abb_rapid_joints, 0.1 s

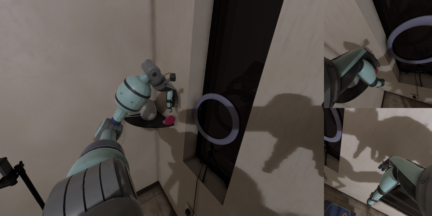R joints 123 17 -82 121 -91 99 -77, 384 22 195, 0 0 -100, 100 0 0, 96, tips 15 -12 123, 21 106 124, 4 106 125, -13 107 122. L joints 9 74 43 123 66 -111 47, 385 516 195, 16 -6 -99, -81 -57 -9, 43, tips 15 -18 124, 21 -76 126, 4 -76 125, -12 -76 122. Torso joints 414. Camera 92 82 391, 44 82 -36, 88 -47 -1
T_ROB_R: MoveAbsJ [122.8,17.5,-81.6,121.1,-90.6,98.5,-76.8], vmax, fine, tool0;
T_ROB_R: g_MoveTo 96.0;
T_ROB_R: Set_thumb [14.9,-12.0,123.1];
T_ROB_R: Set_index [21.1,105.6,124.2];
T_ROB_R: Set_middle [3.9,106.3,125.3];
T_ROB_R: Set_ring [-12.6,106.7,121.6];
T_ROB_L: MoveAbsJ [9.1,73.6,42.8,122.7,66.2,-111.4,47.5], vmax, fine, tool0;
T_ROB_L: g_MoveTo 42.8;
T_ROB_L: Set_thumb [15.2,-17.8,124.4];
T_ROB_L: Set_index [21.0,-75.6,125.6];
T_ROB_L: Set_middle [4.1,-75.6,125.3];
T_ROB_L: Set_ring [-12.5,-76.2,121.6];
Set_torso [413.9];

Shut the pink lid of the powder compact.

T_ROB_R: MoveAbsJ [122.8,17.5,-81.7,121.3,-90.7,98.5,-76.6], vmax, fine, tool0;
T_ROB_L: MoveAbsJ [5.0,71.5,44.0,119.7,57.1,-108.7,49.7], vmax, fine, tool0;
T_ROB_L: g_MoveTo 38.5;
T_ROB_L: Set_thumb [15.2,-19.8,124.4];
T_ROB_L: Set_index [21.0,-71.6,125.6];
T_ROB_L: Set_middle [4.1,-71.6,125.3];
T_ROB_L: Set_ring [-12.5,-72.2,121.6];
Set_torso [415.2];
